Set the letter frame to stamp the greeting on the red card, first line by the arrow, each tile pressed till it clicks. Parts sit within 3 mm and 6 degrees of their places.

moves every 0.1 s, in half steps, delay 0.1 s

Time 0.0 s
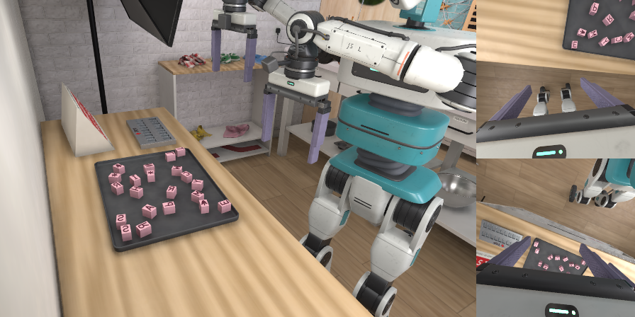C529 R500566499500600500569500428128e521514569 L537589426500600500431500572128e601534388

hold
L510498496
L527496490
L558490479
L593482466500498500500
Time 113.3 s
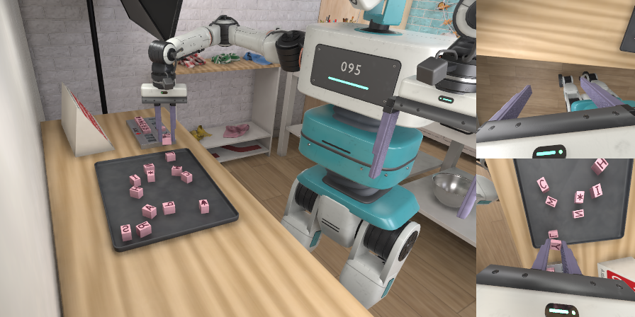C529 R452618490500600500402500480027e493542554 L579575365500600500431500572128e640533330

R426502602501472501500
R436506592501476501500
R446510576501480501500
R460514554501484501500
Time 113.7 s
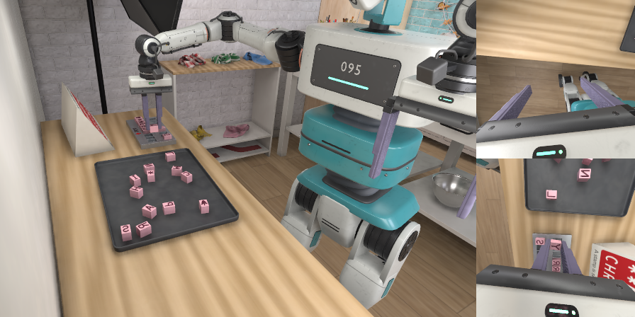C529 R435619514500600500408500460027e497539556 L579575365500600500431500572128e640533330

R473518535501490501500
R486516520501494501500
R494512508
R499508501
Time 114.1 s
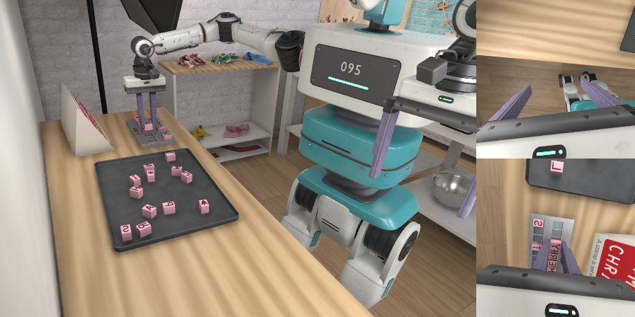C529 R429622523500600500412500452027e496540555 L579575365500600500431500572128e640533330

hold
hold
hold
R500510500
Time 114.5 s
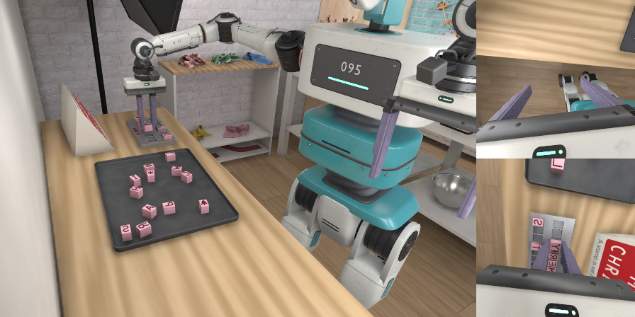C529 R429623524500600500412500452027e495540555 L579575365500600500431500572128e640533329

R501520499
R501522499
R500518497
R500516500
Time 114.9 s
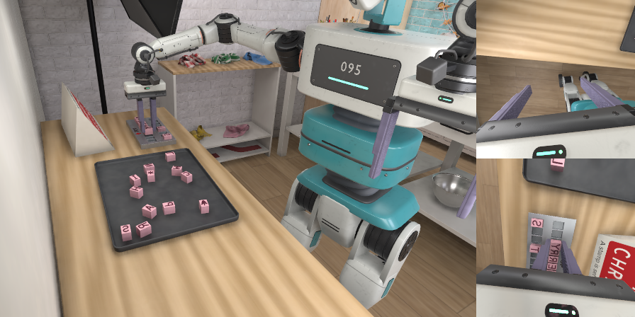C529 R429627524500600500412500452027e495541555 L579575365500600500431500572128e640533329

R500518500
R500524500
R500528500
R500524500
